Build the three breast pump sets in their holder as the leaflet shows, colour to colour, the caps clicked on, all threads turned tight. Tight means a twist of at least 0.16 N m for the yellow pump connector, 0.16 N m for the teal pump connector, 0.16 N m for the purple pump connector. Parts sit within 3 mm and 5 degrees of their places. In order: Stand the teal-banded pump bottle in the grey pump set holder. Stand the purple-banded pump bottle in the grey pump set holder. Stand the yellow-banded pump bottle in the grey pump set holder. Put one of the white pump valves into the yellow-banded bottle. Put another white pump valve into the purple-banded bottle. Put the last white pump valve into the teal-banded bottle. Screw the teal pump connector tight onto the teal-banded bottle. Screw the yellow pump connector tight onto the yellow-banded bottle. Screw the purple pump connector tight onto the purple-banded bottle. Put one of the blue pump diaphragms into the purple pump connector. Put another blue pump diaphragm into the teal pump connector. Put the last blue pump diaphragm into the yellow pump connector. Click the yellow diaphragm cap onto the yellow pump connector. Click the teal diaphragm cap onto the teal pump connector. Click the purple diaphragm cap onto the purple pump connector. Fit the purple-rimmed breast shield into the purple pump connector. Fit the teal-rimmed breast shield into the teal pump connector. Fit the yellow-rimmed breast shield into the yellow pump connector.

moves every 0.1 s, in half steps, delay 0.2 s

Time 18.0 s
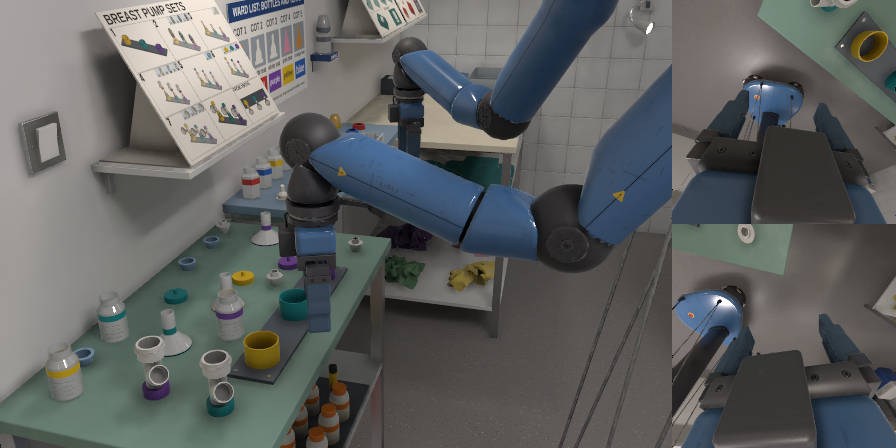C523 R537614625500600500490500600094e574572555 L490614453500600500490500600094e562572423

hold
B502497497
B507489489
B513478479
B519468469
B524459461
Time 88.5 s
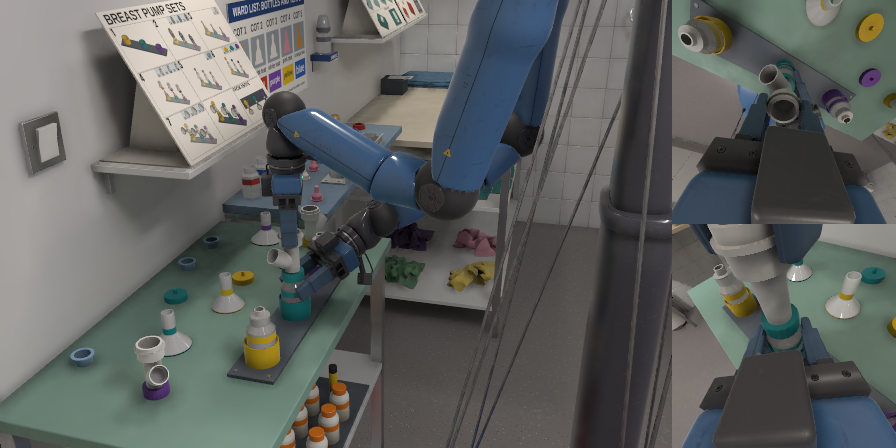C523 R474649534425539447442500582047e587587576 L475624535500600501501499600046e538583488

L500500500500550500500
L500500500500544500500
L500500500500534500500
L500500500500518500500
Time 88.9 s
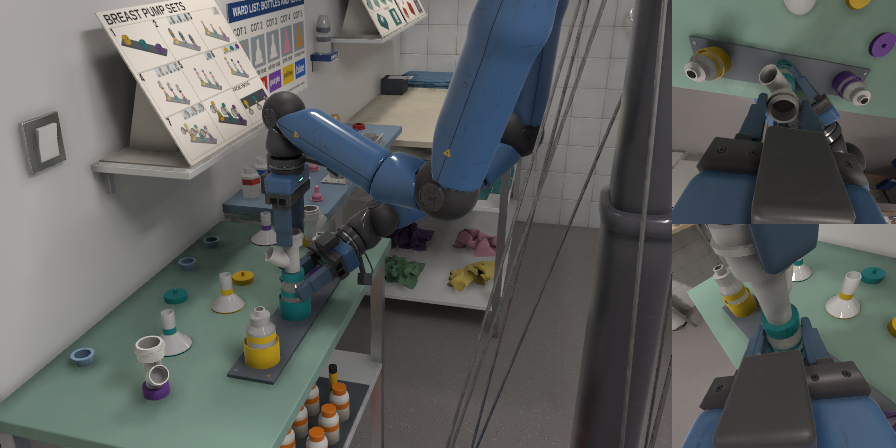C523 R474649534425539447442500582047e587587576 L475624535500600501535499594046e538583488

hold
hold
L500500500498514500500
L500500500498526500500
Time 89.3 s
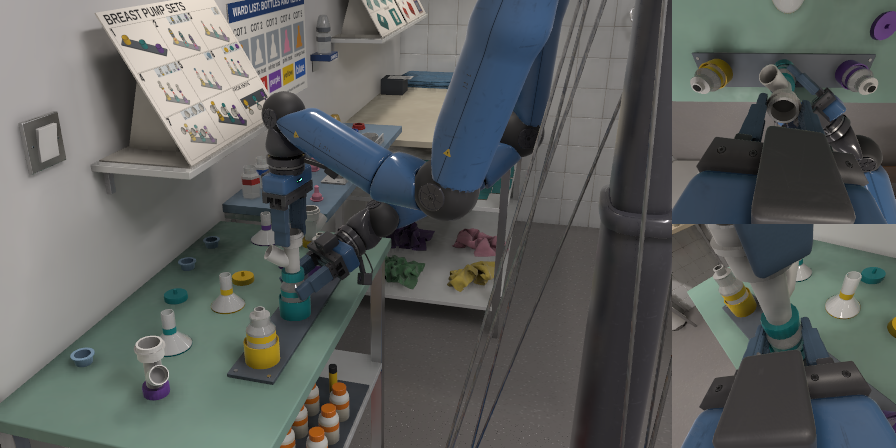C523 R474649534425539447442500582047e587587576 L475624535500600501546499589046e538583488

L500500500500526500500
L500500500500522500500
L500500500500514500500
hold
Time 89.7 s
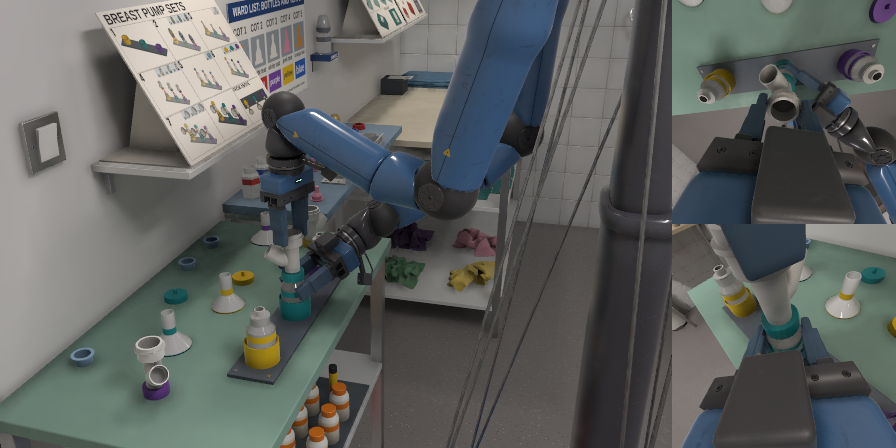C523 R474649534425538447442500582047e587587576 L475624535500600501560499580046e538583488

hold
L500500500498524500500
L500500500498548500500
L500500500500554500500
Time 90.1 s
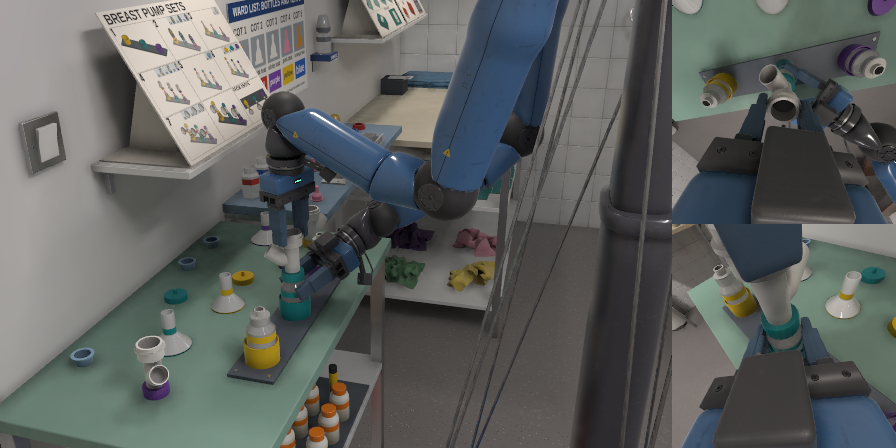C523 R474649534425538447442500582047e587587576 L475624535500600501565499576046e538583488

L500500498500556500500
L500502500498558500500
L500502500498560500500
L500502500498558502500
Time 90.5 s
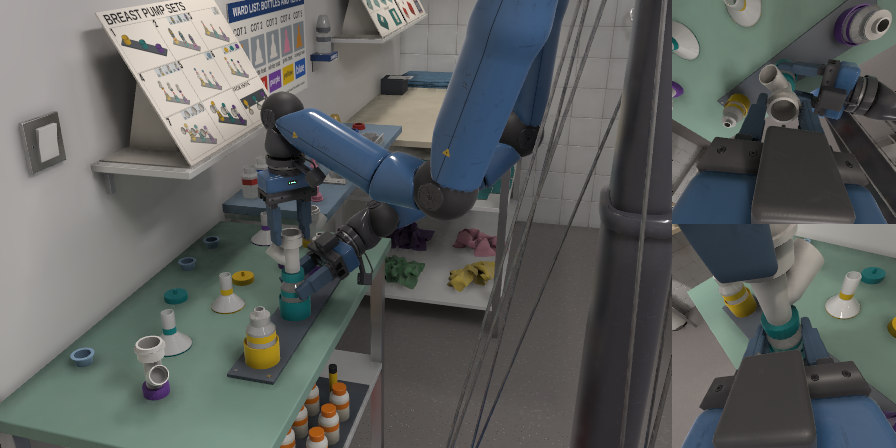C523 R474649534425538447442500582047e587587576 L475624535501600501591499542046e538583488

L500502500500558502500
L500502500500558502500
L500502500500558502500
L500502500498560502500
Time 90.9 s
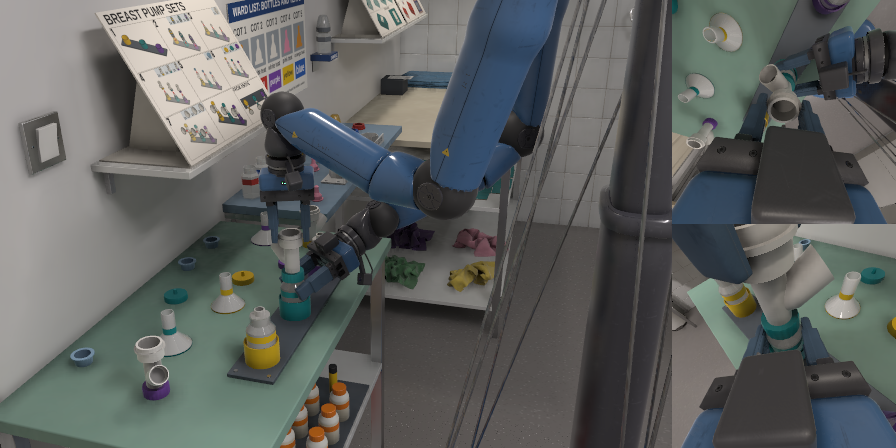C523 R474649534424538447442500582047e586587576 L475624535501600500600499498046e537583489

L500502500498560500500
L500500500500558500500
L500500500500558502500
L502502500500558502500
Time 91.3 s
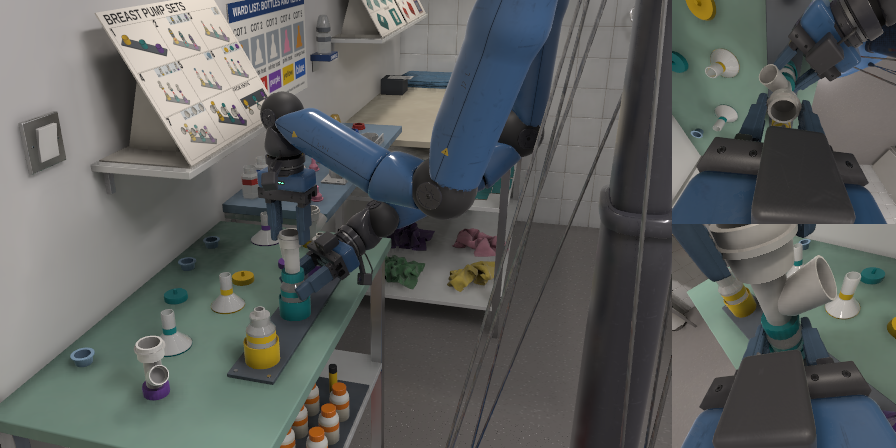C523 R474649534425538447443500582047e587587576 L475624535501600499589499454046e537583489

L502500500500560500500
L500500500500560500500
L500500500500558500500
L500500500500558500500
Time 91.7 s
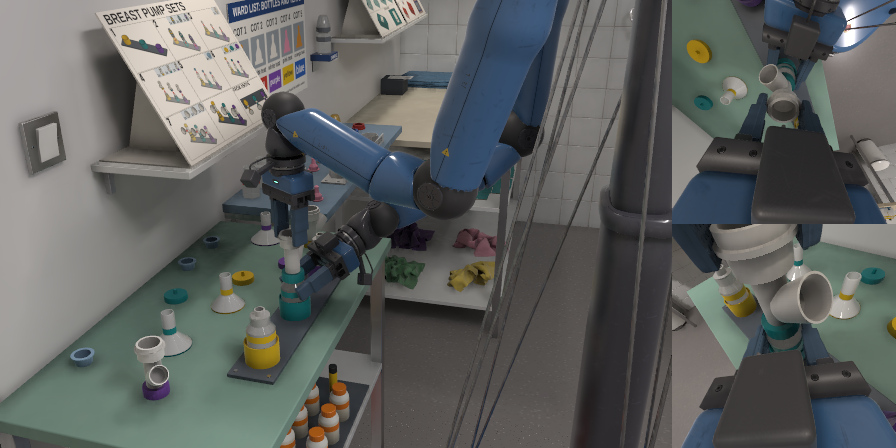C523 R474649534425538447442500582047e587587576 L475624535501600499559499419046e538583489

L500500500500558500500
L502500500500558500500
L502500498500560500500
L500500498500560500500
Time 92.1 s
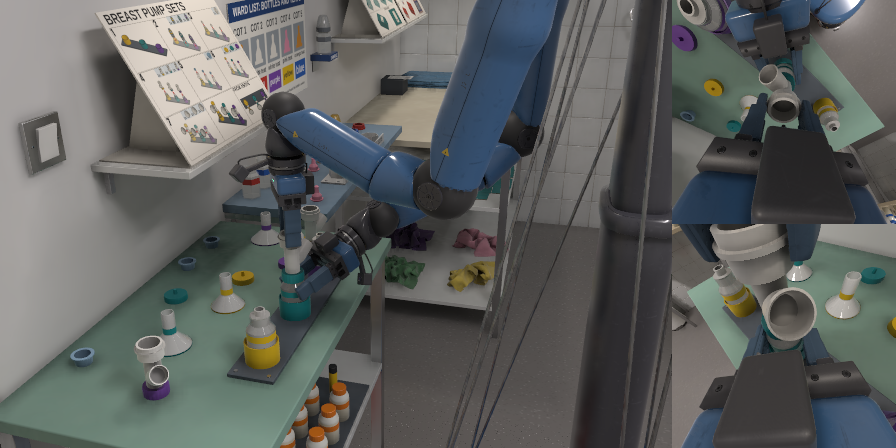C523 R474649534425538447442500582047e587587576 L475624535500600499519499402046e538583489

L500500500500556500500
L500500500500552500500
L500500500500546500500
L500500500500526500500
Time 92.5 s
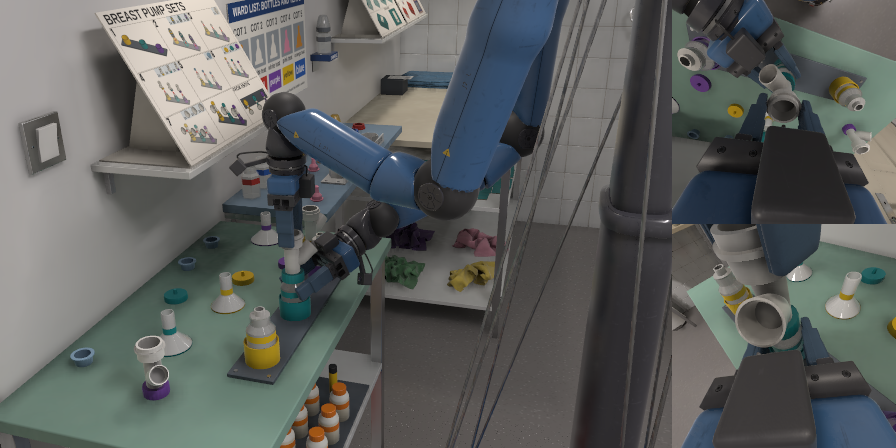C523 R474649534425538447442500582047e587587576 L475624535500600500474499403046e538583489

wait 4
L502500500500500500511
hold
hold
hold
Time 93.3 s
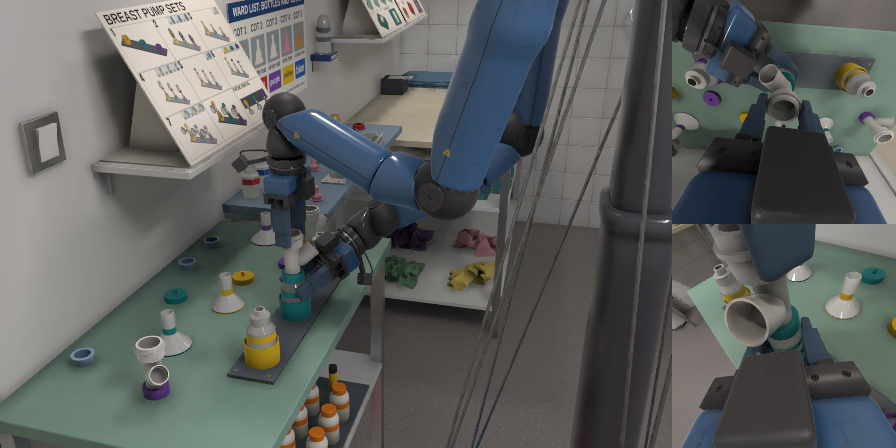C523 R474649534425538447442500582047e587587576 L475624535500600500459500409046e538583489

hold
hold
L498500500500486500500
L498500500500458500500
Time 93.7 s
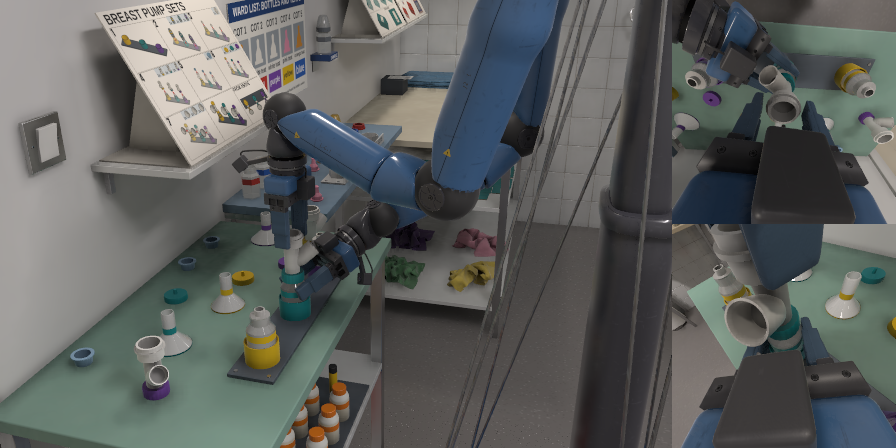C523 R474649534425539447442500582047e587587576 L475624535500600500459500409057e538583488

L500500500500432500500
L500498500500414500500
L500498500500406500500
L500500500500402500500
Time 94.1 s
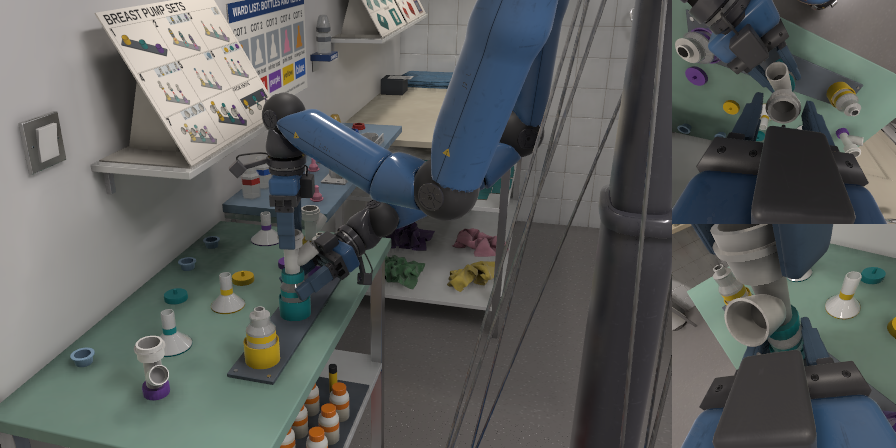C523 R474649534425539447442500582047e587587576 L475625535500600500496500400057e538583489

L502500500500402500500
L500500500500402500500
L500500500500402500500
L500500500500402500500
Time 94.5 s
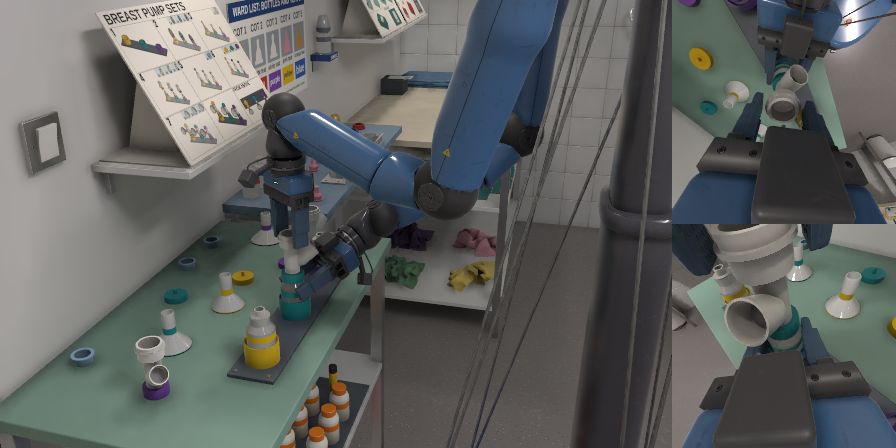C523 R474649534425539447442500582047e587587576 L475624535500600500565500424057e538583489

L500500500500400500500
L500498500500400500500
L500498500500402500500
L500500500500402500500
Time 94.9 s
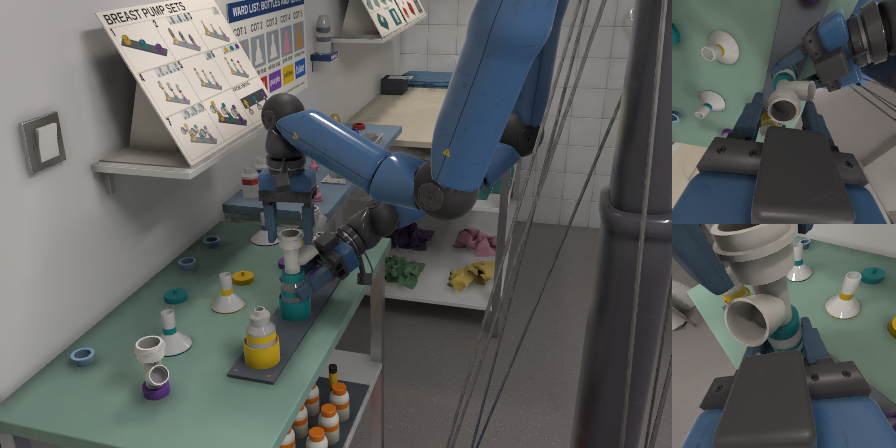C523 R474649534425539447442500582047e587587576 L475625535500600500600500491057e538583489

L500500500500402500500
L500500500500402500500
L500500500500402500500
L500500500500402500500
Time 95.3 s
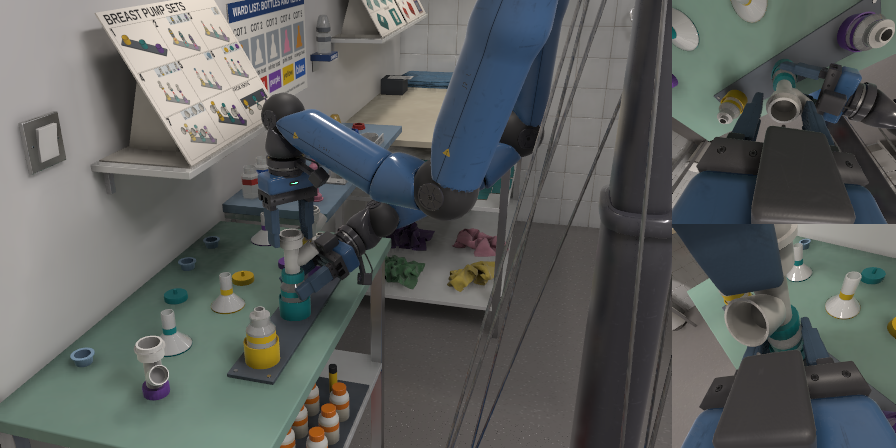C523 R474649534425539447442500582047e587587576 L475624535500600500579500561057e538583489

L500498500500402500500
L500498500500404502500
L500500500500416502460
L502500500502436500460
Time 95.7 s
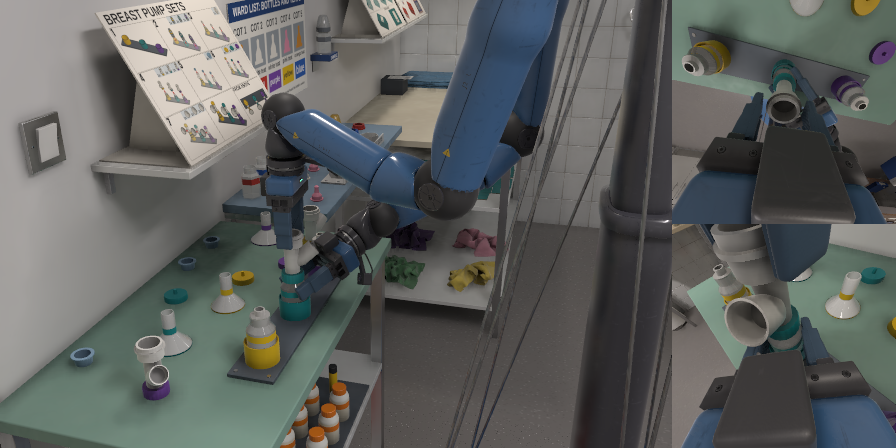C523 R474649534425539447442500582047e587587576 L475624535500600500515500599057e538583488

L500500500500460500460
L500500500500482500500
hold
L500498500500500500490
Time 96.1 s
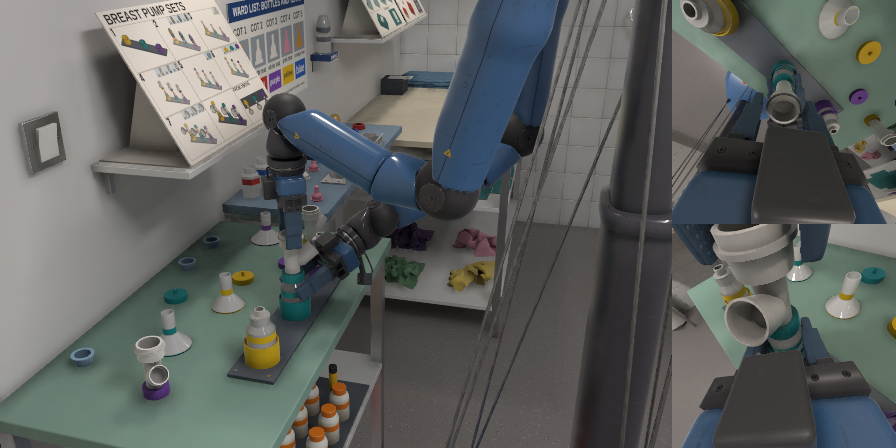C523 R474649534425539447442500582047e587587576 L475625535499600500474500596050e538584488

L500498500500500500490
L500498500500500500490
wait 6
L502498498
hold
hold
hold
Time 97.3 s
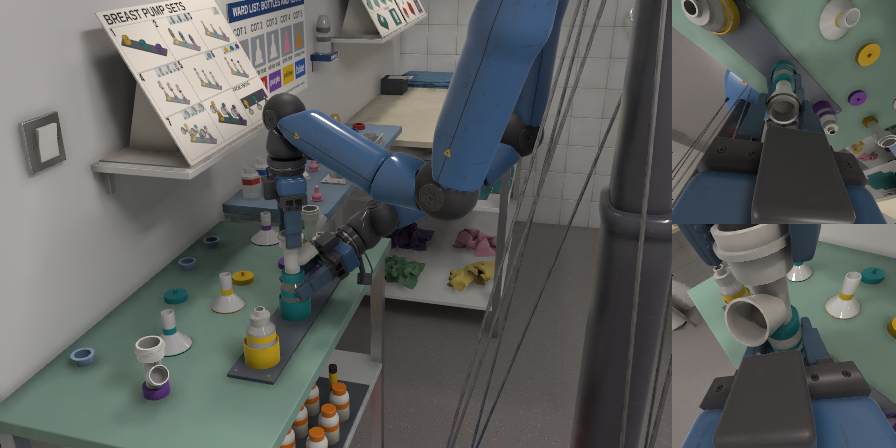C523 R474649534425539447442500582047e587587576 L475624535499600500473499596047e538584488

L500498500500524500500
L500498500500548500500
L502498500500556500500
R500500500 L502498500500558500500
